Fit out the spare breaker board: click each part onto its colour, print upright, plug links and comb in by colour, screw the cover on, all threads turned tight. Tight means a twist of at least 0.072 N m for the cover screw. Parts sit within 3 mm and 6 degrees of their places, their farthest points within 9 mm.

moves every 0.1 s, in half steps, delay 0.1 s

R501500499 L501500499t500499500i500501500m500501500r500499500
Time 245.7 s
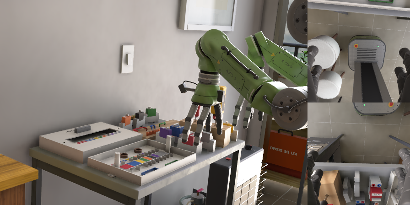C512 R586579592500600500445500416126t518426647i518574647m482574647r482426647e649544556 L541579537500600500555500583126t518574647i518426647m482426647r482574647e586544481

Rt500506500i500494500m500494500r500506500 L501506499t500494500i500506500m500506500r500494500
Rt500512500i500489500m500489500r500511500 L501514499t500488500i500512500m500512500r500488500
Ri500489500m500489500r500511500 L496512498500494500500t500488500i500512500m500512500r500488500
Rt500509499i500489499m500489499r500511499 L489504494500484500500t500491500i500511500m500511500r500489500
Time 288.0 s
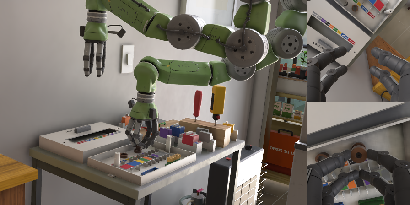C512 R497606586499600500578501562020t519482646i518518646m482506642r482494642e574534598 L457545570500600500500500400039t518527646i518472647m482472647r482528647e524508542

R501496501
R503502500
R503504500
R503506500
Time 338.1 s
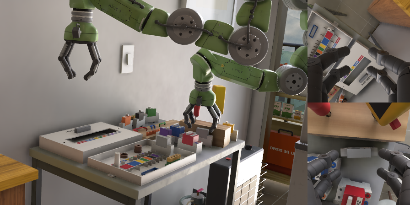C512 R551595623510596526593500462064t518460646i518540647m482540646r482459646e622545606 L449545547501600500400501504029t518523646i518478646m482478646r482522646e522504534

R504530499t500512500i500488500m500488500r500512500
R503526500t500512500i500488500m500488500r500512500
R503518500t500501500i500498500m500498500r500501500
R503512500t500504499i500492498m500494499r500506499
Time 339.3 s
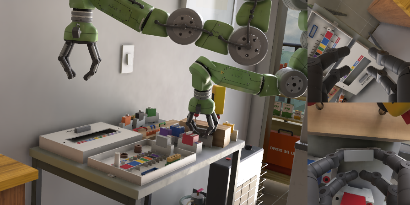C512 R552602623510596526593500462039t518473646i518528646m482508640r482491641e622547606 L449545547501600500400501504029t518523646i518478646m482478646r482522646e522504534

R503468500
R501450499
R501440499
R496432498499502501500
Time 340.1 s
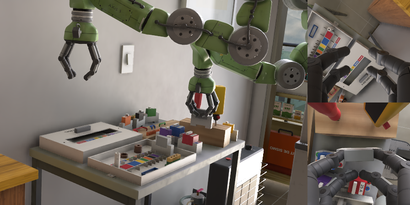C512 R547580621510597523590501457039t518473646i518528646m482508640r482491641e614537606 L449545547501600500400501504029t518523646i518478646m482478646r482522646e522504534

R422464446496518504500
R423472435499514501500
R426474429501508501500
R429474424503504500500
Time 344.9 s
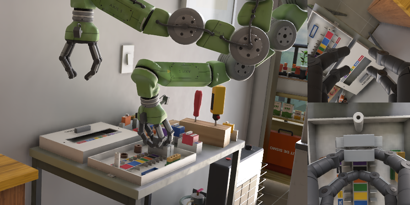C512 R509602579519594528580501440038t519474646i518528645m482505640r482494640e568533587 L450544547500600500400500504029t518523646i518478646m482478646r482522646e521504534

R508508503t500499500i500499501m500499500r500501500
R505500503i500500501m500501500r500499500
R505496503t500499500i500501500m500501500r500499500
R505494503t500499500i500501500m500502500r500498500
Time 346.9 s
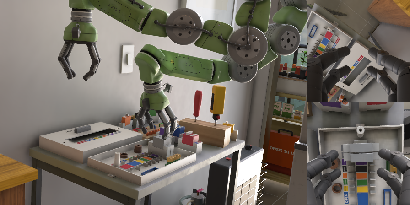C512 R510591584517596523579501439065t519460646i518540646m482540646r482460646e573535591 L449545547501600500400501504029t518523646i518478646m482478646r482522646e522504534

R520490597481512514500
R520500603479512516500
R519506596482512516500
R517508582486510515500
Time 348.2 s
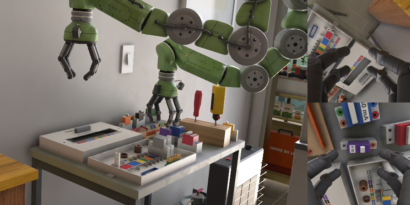C512 R515593615500600500570500429063t519460646i518540646m482539646r482461646e590546608 L449545547501600500400501504029t518523646i518478646m482478646r482522646e522504534

R503538500t500512500i500488500m500488500r500512500
R503534500t500511500i500488500m500488500r500512500
R503524500t500501500i500498500m500499500r500502500
R503514500t500504499i500492498m500493499r500507498
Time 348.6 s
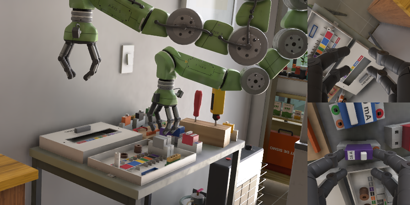C512 R515600615501600500570500429042t519471646i518530647m482527646r482473646e591547608 L449545547501600500400501504029t518523646i518478646m482478646r482522646e522504534

Rt500510497i500484495m500488496r500513496
Rt500514496i500480494m500482495r500518494
R503500500r500513496
Rt500516496i500479494m500490497r500510497
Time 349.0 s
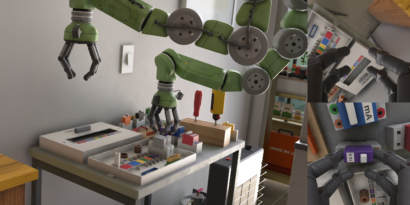C512 R515601615500600500570500429040t519472646i518528646m482513642r482488641e591547608 L449545547501600500400501504029t518523646i518478646m482478646r482522646e522504534

Rm500495499r500504499
hold
Ri500478494
hold
R503498500
R503484500
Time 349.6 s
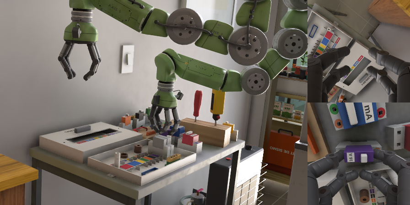C512 R515601615500600500570500429039t519473646i518528646m482508641r482492641e591547608 L449545547501600500400501504029t518523646i518478646m482478646r482522646e522504534

R503468500
R503452500
R501440499
R500430494499500501500
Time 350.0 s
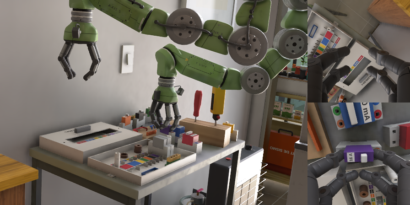C512 R515594615500600500570500429039t519473646i518528646m482508641r482492641e590545608 L449545547501600500400501504029t518523646i518478646m482478646r482522646e522504534

R498430483499502501500
R491444457497506503500
R483462430497508503500
R478478410497506500500
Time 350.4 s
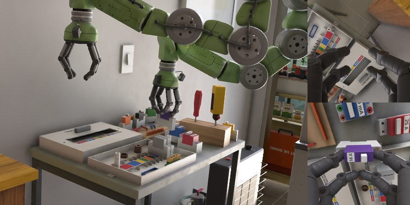C512 R513581608498600498568500427039t519473646i518528646m482508641r482492641e587542606 L449545547501600500400501504029t518523646i518478646m482478646r482522646e522504534

R476488401497502497500
R479494398496500496500
R480494400496496496500
R481492404500488497500
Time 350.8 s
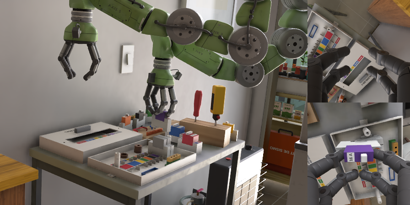C512 R508578587501600497567497426039t519473646i518528646m482508641r482492641e580539599 L449545547501600500400501504029t518523646i518478646m482478646r482522646e522504534

R485496417501480499500
R495522459503476503500
R504550499504476504500
R508564515503484503500
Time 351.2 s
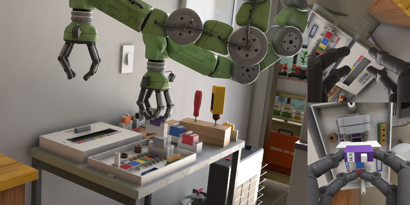C512 R505582573502600500577498436039t519473646i518528646m482508641r482492641e577538594 L449545547501600500400501504029t518523646i518478646m482478646r482522646e522504534

R506560510500492503500
R504548504
R503534500
R501516499
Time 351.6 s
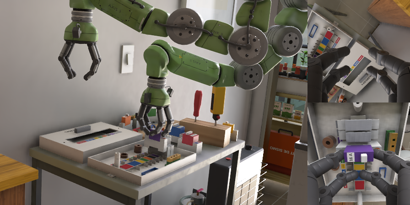C512 R506593575501600500581500441039t519473646i518528646m482508641r482492641e579541595 L449545547501600500400501504029t518523646i518478646m482478646r482522646e522504534

R504506499
hold
R504498502
hold
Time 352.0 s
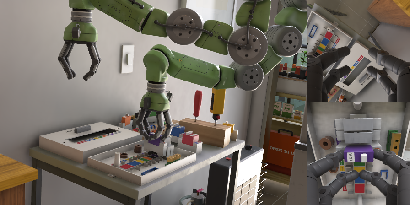C512 R506595575500600500581500441039t519473646i518528646m482508641r482492641e580542595 L449545547501600500400501504029t518523646i518478646m482478646r482522646e522504534

hold
hold
R505500503
R508502506
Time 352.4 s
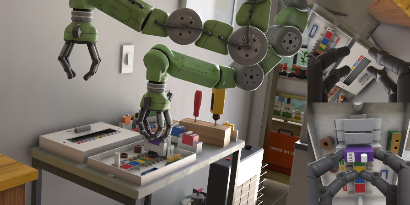C512 R506595575500600500581500441039t519473646i518528646m482508641r482492641e580542595 L449545547501600500400501504029t518523646i518478646m482478646r482522646e522504534

R508502506500502500500
R505502503
R503502503
R501502501
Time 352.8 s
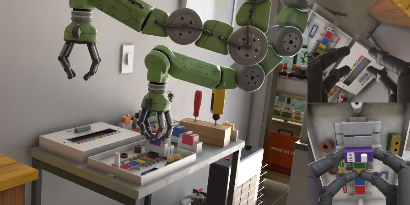C512 R507596576501600500580500440039t519473646i518528646m482508641r482492641e581542595 L449545547501600500400501504029t518523646i518478646m482478646r482522646e522504534

R501504499
R503506500
R503508500
R503506500
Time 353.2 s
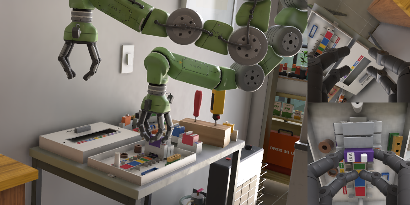C512 R506598576501600500580500440039t519473646i518528646m482508641r482492641e581543595 L449545547501600500400501504029t518523646i518478646m482478646r482522646e522504534

R503504500
hold
hold
R504506502t500518495i500474492m500497499r500504499
R504512502t500527490i500462485m500486493r500515493
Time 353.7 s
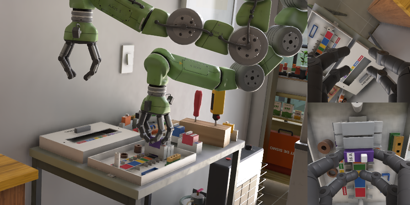C512 R506598576500600500580500440039t519473646i518528646m482508641r482492641e581543595 L449545547501600500400501504029t518523646i518478646m482478646r482522646e522504534

R504516502t500528489i500460483m500484492r500517492
R507520502t500530488i500458482m500483491r500517491
R508522503i500457481m500483491
R510526502
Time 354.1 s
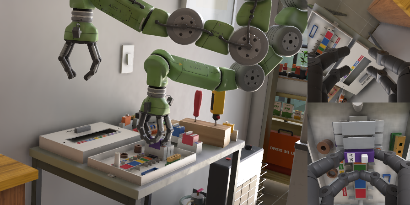C512 R506600576500600501580500440038t519474646i518528646m482506640r482495640e581543595 L449545547501600500400501504029t518523646i518478646m482478646r482522646e522504534

R510526502
R510530502
R510532502
hold
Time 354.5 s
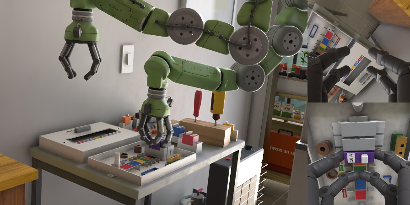C512 R506600576500600501580501440038t519474646i518528645m482505640r482495640e580542595 L450544547500600500400500504029t518523646i518478646m482478646r482522646e521504534

hold
R510518502t500523492i500467488m500487493r500512493
R507508502t500508498i500488498m500495498r500504498
R506502500t500499500i500500501m500501500r500499500
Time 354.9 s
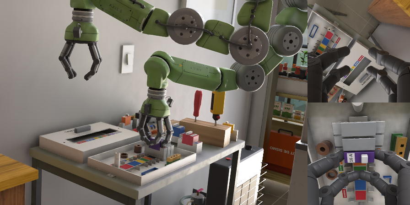C512 R506600576500600501580500440038t519474646i518528646m482506640r482495640e580543595 L449545547501600500400501504029t518523646i518478646m482478646r482522646e521504534

R506496500t500499500i500501500r500499500
R506496500t500498500i500501500m500502500r500499500
Rt500498500i500501500m500502500r500498500
R503498500t500495500i500505500m500508502r500492502
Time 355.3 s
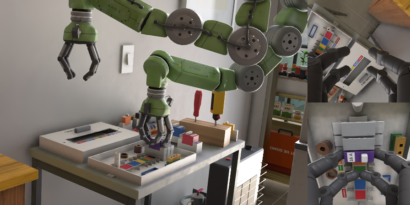C512 R506600576501600501580500440044t519471646i518531646m482508641r482493640e581543595 L449545547501600500400501504029t518523646i518478646m482478646r482522646e522504534

Rt500488500i500510500m500523504r500477504
R503498500i500509500m500524505r500475505
Rt500495500i500504500m500521503r500479504
Rt500501500i500499500m500512502r500488502
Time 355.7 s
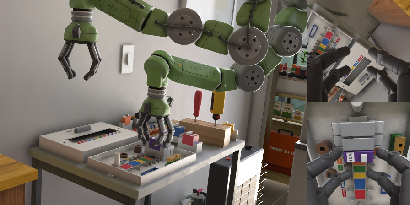C512 R506600576501600500580500440063t519460646i518539646m482528645r482472645e581543595 L449545547501600500400501504029t518523646i518478646m482478646r482522646e522504534

Rt500503500r500494501
hold
hold
R503482500t500497500i500503500m500505500r500495500 L503496500
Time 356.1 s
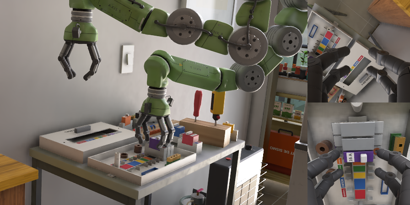C512 R506600576501600500580500440059t519463646i518537646m482536647r482464646e581543595 L449545547501600500400501504029t518523646i518478646m482478646r482522646e522504534

R503466503500498500500
R502454520500488500500m500504500
R499450541501476499500
R498460566503462497500
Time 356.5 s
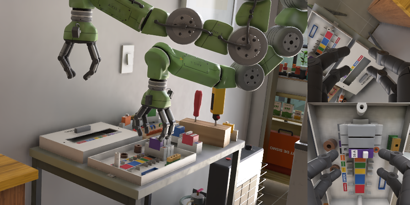C512 R506591580501600501585500447064t519460646i518540646m482540647r482460646e580541597 L449544547501600500400501504029t518523646i518478646m482478646r482522646e522504534

R495476588504450499500
R496490600504442499500 L503498500
R495496606504438499500
R494500607506436497500
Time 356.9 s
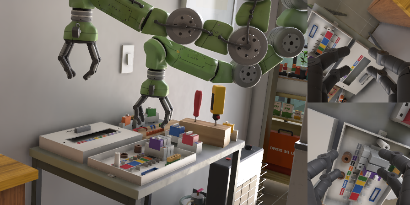C512 R505588600501600503599500485064t519460646i518540646m482540647r482460646e580540603 L449544547501600500400501504029t518523646i518478646m482478646r482522646e522504534

R494500607506438500500
R494498607507440502500
R494500607507440502500
R492500609505442503500
